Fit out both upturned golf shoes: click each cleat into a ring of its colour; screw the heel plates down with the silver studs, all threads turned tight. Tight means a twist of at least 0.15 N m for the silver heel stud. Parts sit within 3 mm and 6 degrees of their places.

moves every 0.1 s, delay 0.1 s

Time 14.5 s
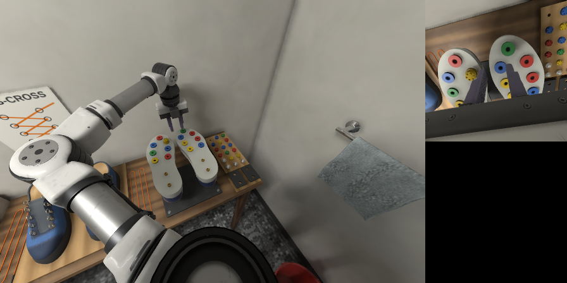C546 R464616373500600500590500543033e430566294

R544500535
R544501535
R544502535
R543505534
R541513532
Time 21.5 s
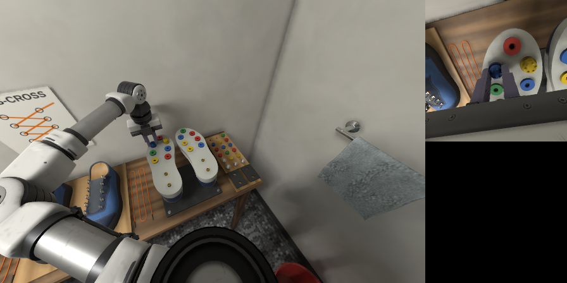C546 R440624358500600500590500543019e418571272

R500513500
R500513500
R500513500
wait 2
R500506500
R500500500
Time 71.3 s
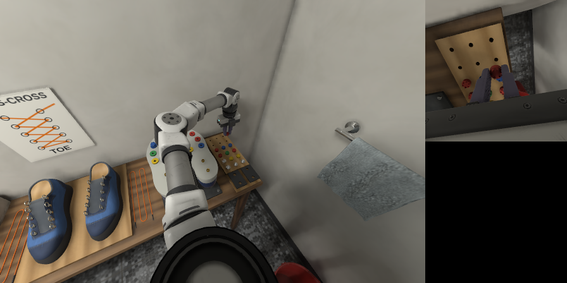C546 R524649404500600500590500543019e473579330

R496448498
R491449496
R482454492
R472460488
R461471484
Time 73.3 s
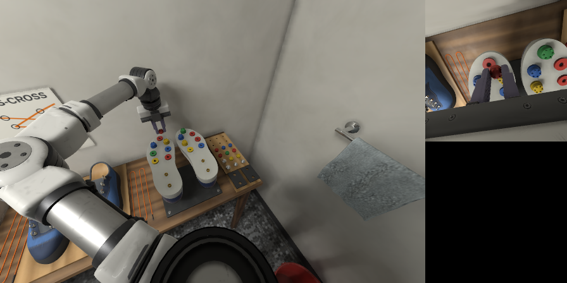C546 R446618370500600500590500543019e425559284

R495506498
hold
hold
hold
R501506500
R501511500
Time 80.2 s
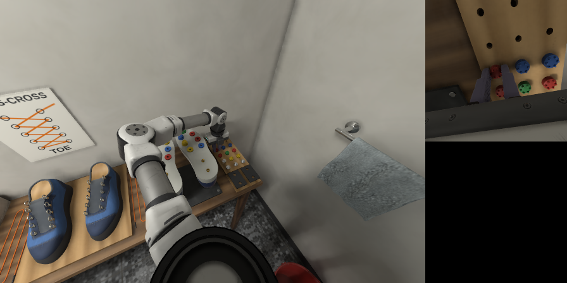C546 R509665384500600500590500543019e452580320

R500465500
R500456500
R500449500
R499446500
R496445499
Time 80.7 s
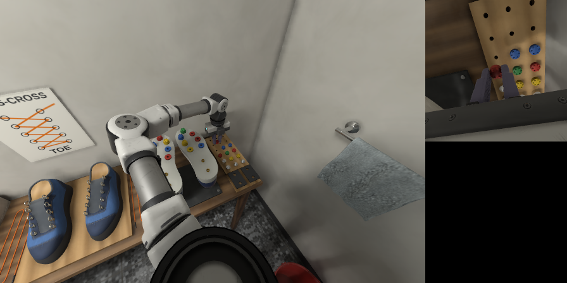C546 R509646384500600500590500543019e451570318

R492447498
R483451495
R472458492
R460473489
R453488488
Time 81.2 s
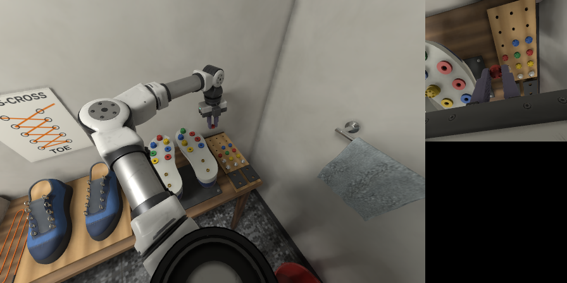C546 R503621383500600500590500543019e447557311

R454500489
R461507490
R475511493
R487511497
R495507499
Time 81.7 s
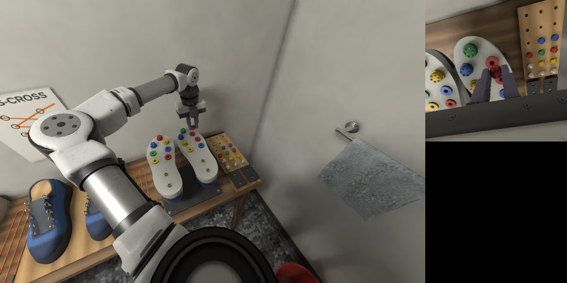C546 R481618377500600500590500543019e436558299

hold
hold
hold
R501506500
R501511501
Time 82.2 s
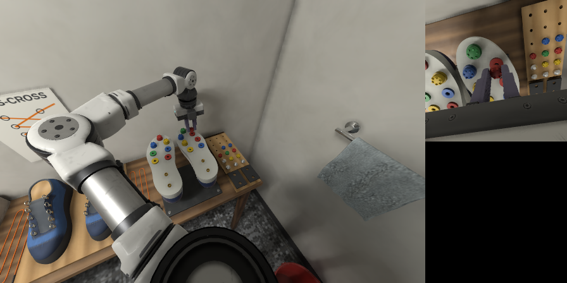C546 R479620377500600500590500543019e435558299

R500512501
R500509500
R500507500
R500508500
R500510500
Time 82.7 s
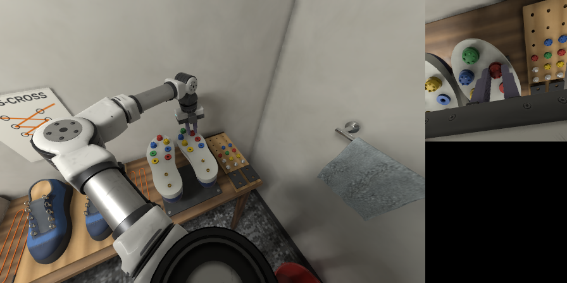C546 R480625377500600500590500543019e435561299

R500513500
R500513500
hold
hold
R500506500
R500500500
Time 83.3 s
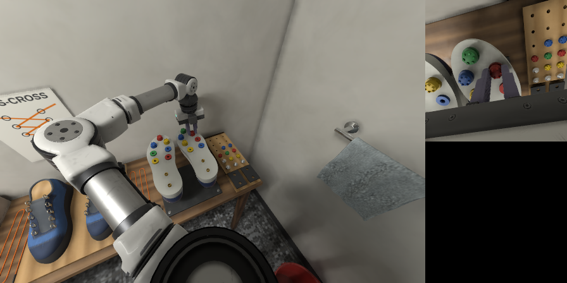C546 R480625377500600501590500543019e435561300

R500499500
hold
hold
R500499500500500500514
hold
hold
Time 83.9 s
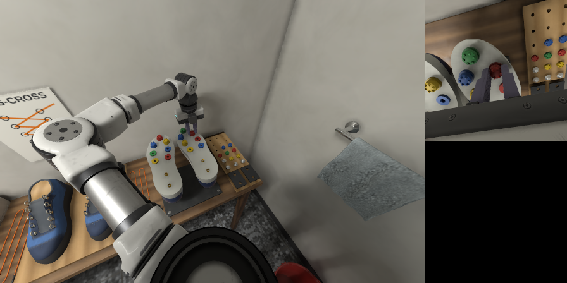C546 R480625377500600500590500543021e435561299

hold
R501495501
R504487501
R513481504
R527481508
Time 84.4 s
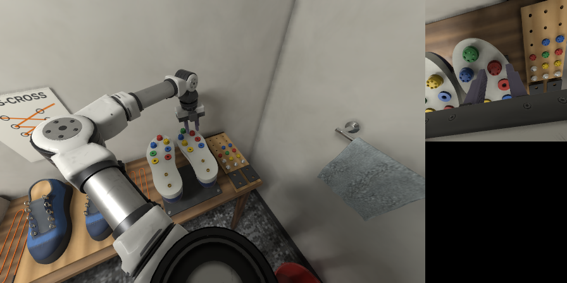C546 R480622377500600500590500543033e435559299

R540486513
R546492515
R548499515
R548506515
R544517514
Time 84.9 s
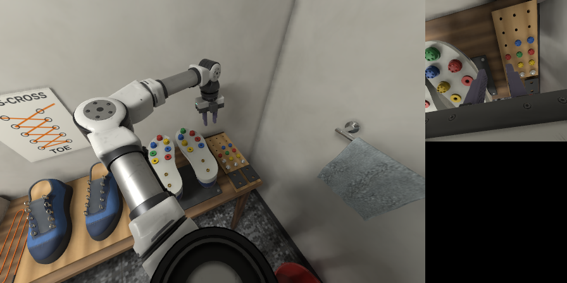C546 R503617384500600499590500543033e447557311

R538529512
R527540509
R517547506
R509550503
R504551501e503522506
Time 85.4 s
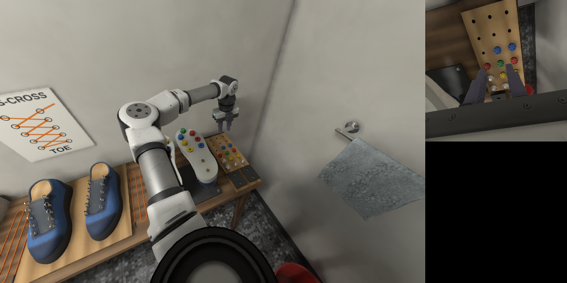C546 R518635389500600499590501543033e459566322

R501548500
R500543500
R500534500
R500523500
R500512500
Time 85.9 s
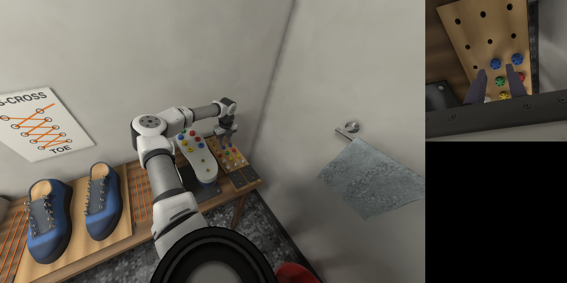C546 R519656389500600499590500543033e460577324

R500505500
hold
hold
R499507499
R499513499
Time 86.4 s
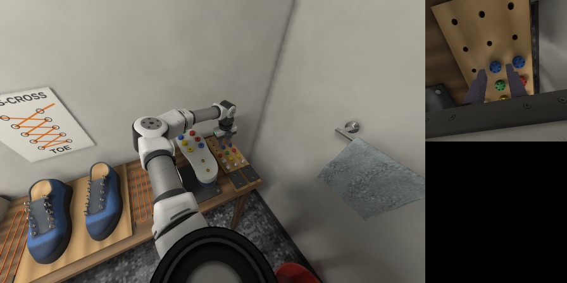C546 R519660389500600500590500543033e460579325

R499513500
R500509500
hold
hold
hold
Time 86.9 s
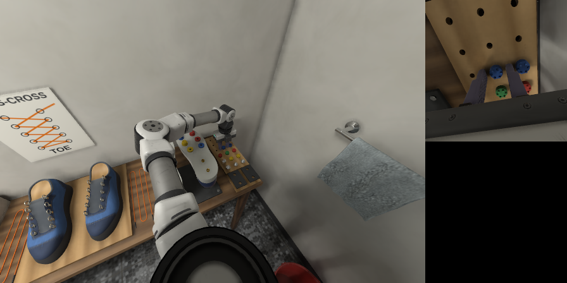C546 R518665389500600500590500543033e461581325

R500500500500500500467
hold
hold
hold
hold
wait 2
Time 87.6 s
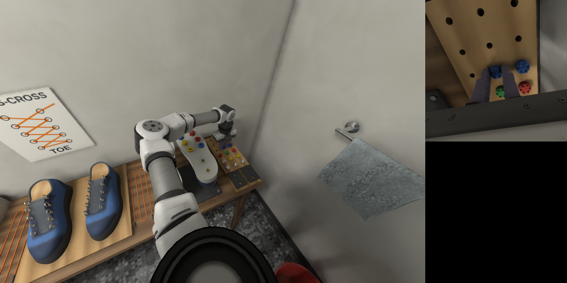C546 R519665389500600500590500543020e461581325

hold
R500490500
R500477500
R500463500
R500454500
R499447500
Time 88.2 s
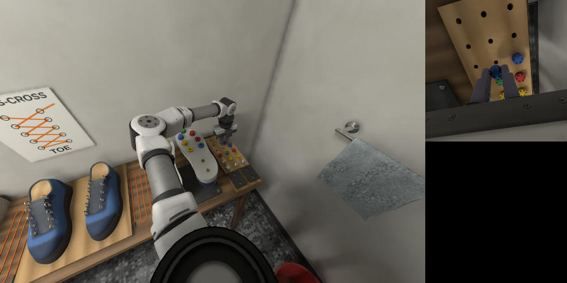C546 R519654389500600500590500543019e460577324

R498444499
R494444496
R488447493
R477454487
R467463481
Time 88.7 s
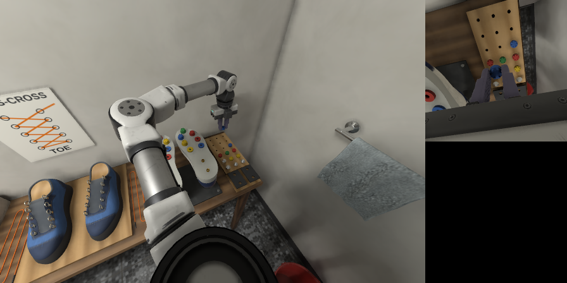C546 R515625387500600500590500543019e457562320

R458476476
R453487473
R451495472
R450499472
R450501472
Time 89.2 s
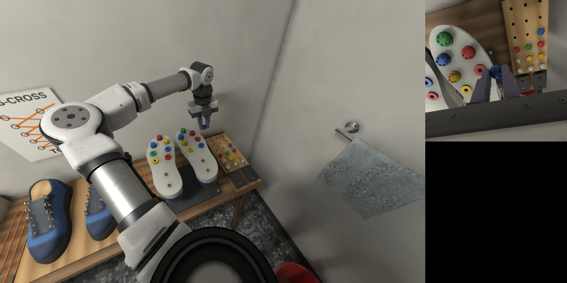C546 R491615373500600500590500543019e440555303

R451501472
R451501472
R451503472e478501458
R456505475e483501463
R464507479
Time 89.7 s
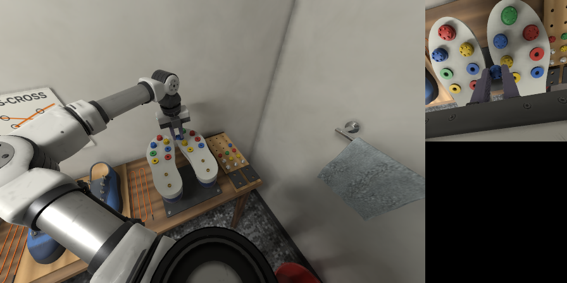C546 R465617359500600500590500543019e425556281

R476509486
R487510492
R495507497
hold
hold
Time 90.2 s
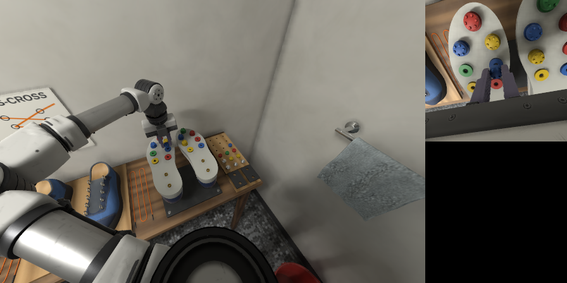C546 R456620353500600500590500543019e421558271

hold
R500506501
R500511501
R500511501
R501508500
R500507500
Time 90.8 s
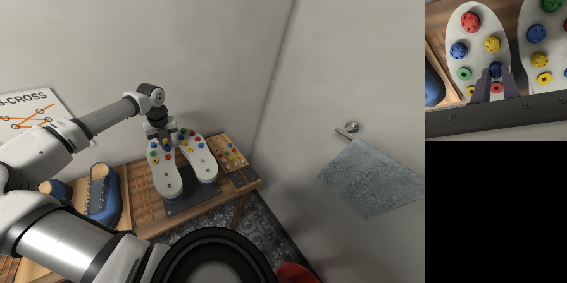C546 R456623353500600500590500543019e420559271

R500508500
R500510500
R500514500
hold
hold
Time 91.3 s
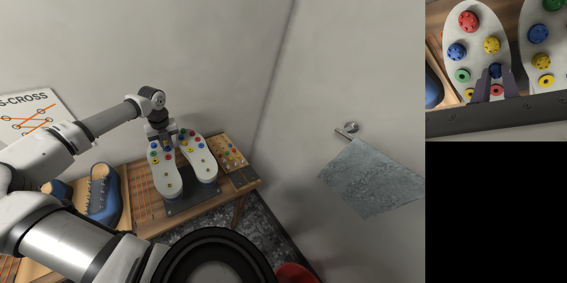C546 R456626354500600500590500543019e420560272

hold
R500506500
R500500500
R500499500
hold
hold
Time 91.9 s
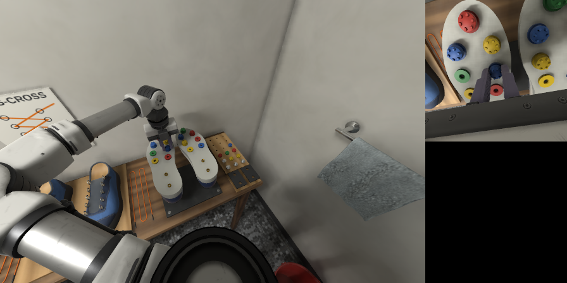C546 R456625353500600500590500543020e420560271

R500499501500500500514
hold
hold
R500499500
hold
hold
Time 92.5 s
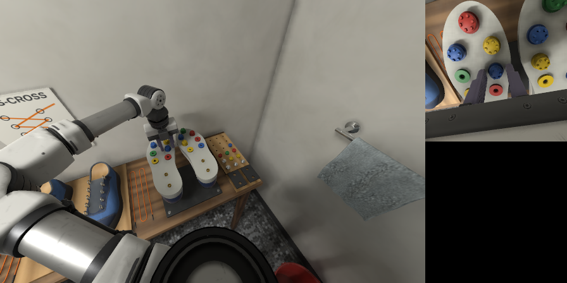C546 R456625353500600500590500543034e420560271

R501495501
R504486502
R514481508
R528481516
R539486522
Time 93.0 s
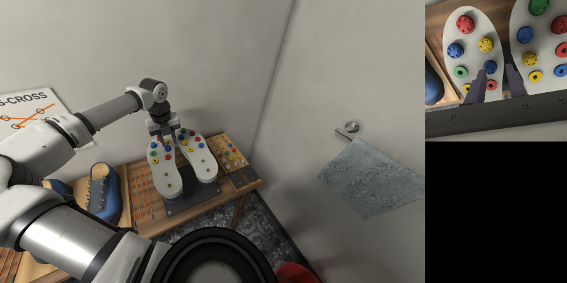C546 R460619356500600500590500543034e422558273

R545492525
R548496527
R549499527
R549500527
R548500527
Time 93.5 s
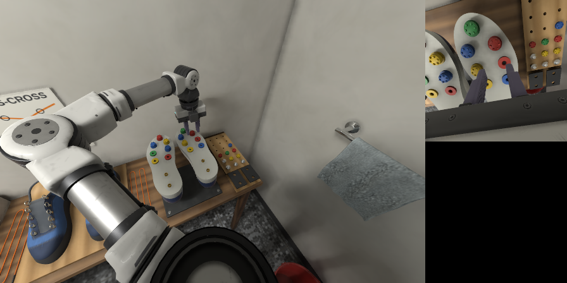C546 R485616369500600499590500543034e432555293

R548500527
R548500527e535501535
R548502527e538502534
R548505527e540506533
R545514525e539510530
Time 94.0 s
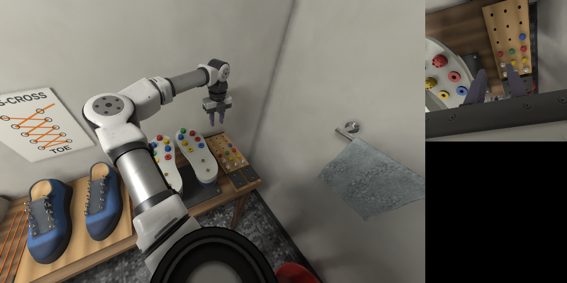C546 R510616384500600499590501543034e451556313

R541525523
R532536519
R522546513
R512552507
R505555503
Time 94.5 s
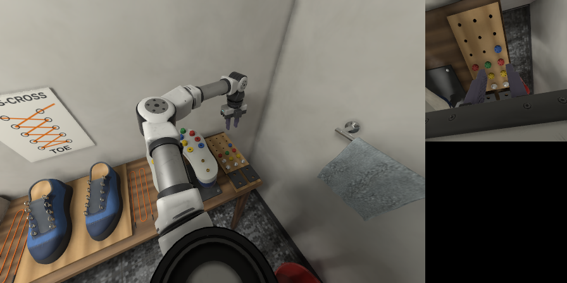C546 R527631393500600499590501543034e468565326

R501552501
R500546500
R500535500
R499524500
R500514500
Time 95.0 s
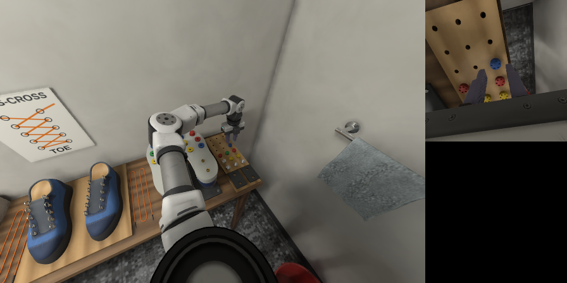C546 R528658394500600499590500543034e470578329

hold
hold
hold
R499507499
R499513499
R499513499
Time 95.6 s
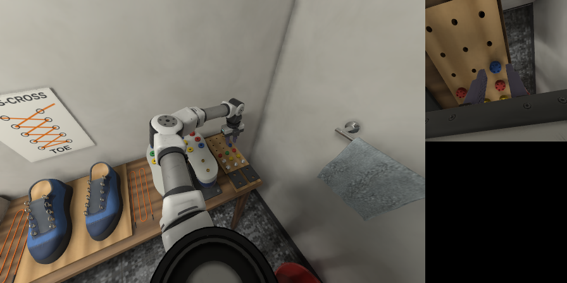C546 R528661394500600500590500543034e470581329

R500508500
R500504500
hold
hold
R500500500500500500467
hold
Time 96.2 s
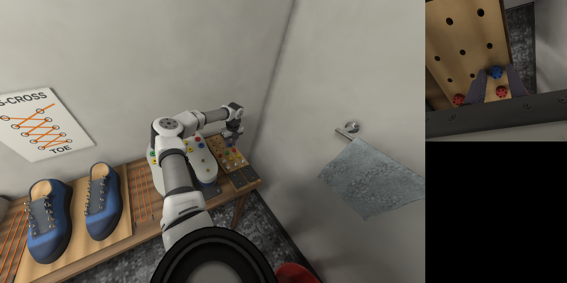C546 R528665394500600500590500543034e470583329

hold
hold
hold
hold
hold
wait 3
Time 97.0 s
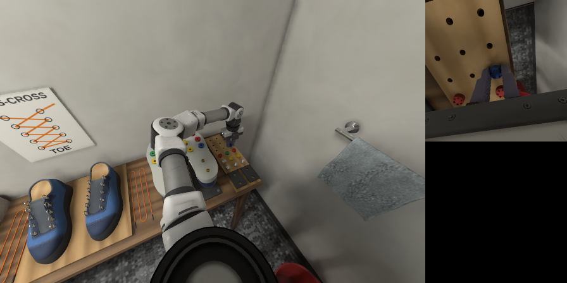C546 R528665394500600500590500543020e470583329

R500491500
R500479500
R500466500
R500457500
R500451500
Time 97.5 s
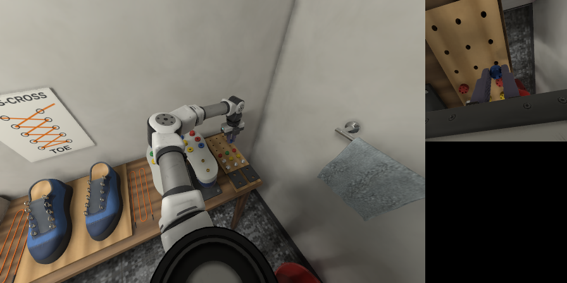C546 R528655394500600500590500543019e469579329

R500449499
R497449497
R493450494
R486453488
R480459481
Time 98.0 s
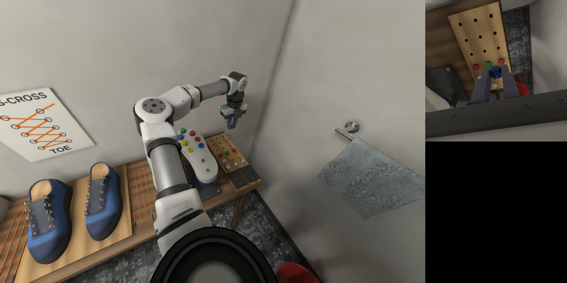C546 R526628392500600500590500543019e467565326

R472470474
R466481468
R463490465
R462497464
R462501464e464494464
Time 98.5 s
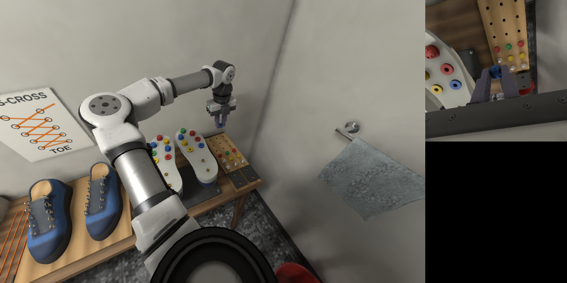C546 R510616376500600500590500543019e450555312

R463503465e467495463
R466505469e472497465
R472508474
R482510483
R490510491499500500500
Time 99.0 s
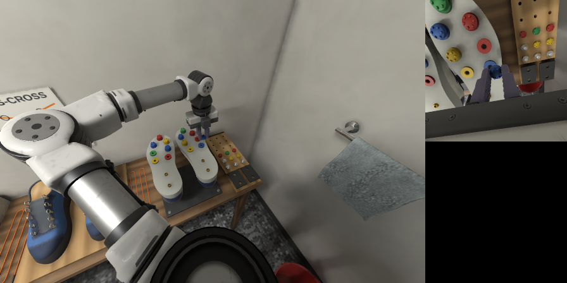C546 R493618360500600500590500543019e434553294

R496507496
hold
hold
hold
R500505501
R500510501
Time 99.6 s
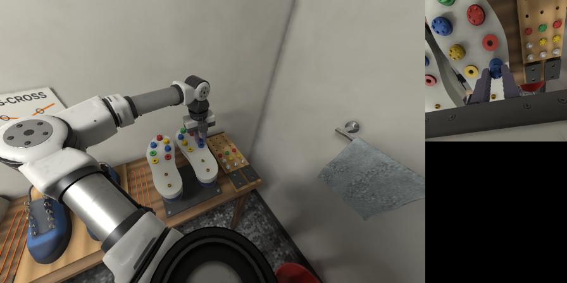C546 R491620359500600499590500543019e432554292

R500511500
R500509500
R500508500
R500508500
R500510500
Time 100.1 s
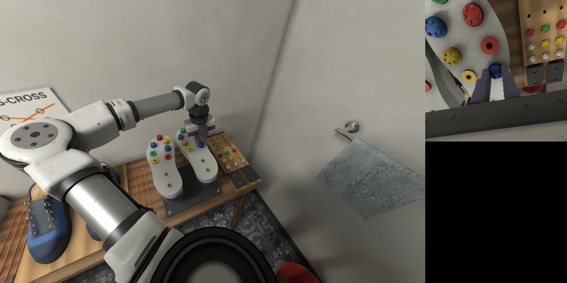C546 R491625359500600499590500543019e431557293

R500514500
hold
hold
hold
R499506501
R499500501
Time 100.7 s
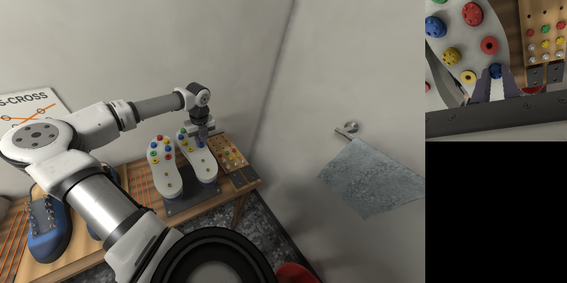C546 R491625359500600500590500543020e431557293

R500499500
hold
hold
R500498501500500500514
hold
hold
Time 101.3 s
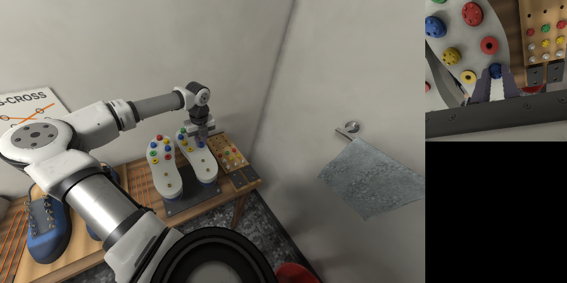C546 R491625358500600499590500543020e431557292

hold
hold
hold
R500496500
R502487501
R510480507
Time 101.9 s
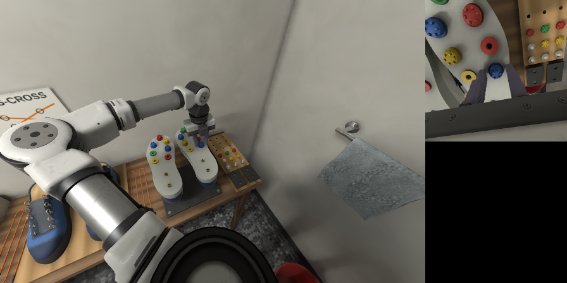C546 R491624359500600499590500543034e431556292

R522479516
R532486523
R538497527
R537513526
R530530522
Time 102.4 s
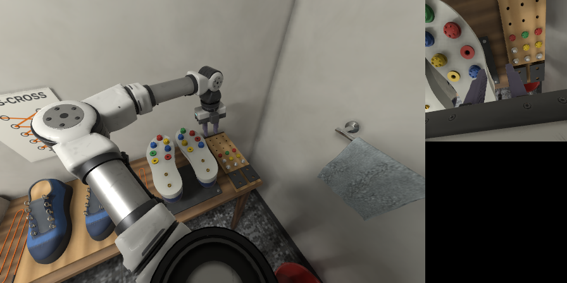C546 R503616368500600499590500543034e441554303

R520542515
R512549509
R506551504
R502552501
R500549500
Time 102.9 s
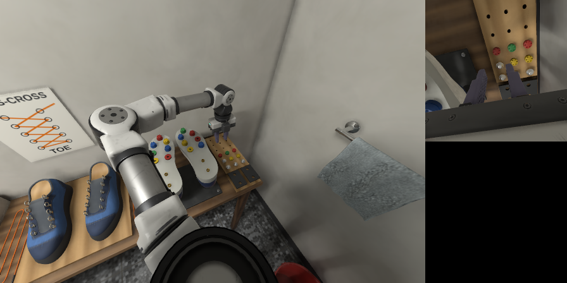C546 R513638375500600499590500543034e449565315

R499543500
R500534500
R500523500
R500513500
hold
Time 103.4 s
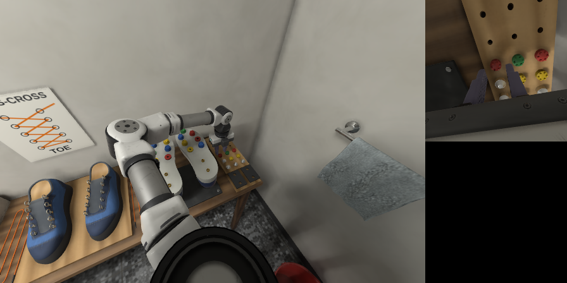C546 R513658375500600499590500543034e449575317

hold
hold
hold
R500507500
R500513499
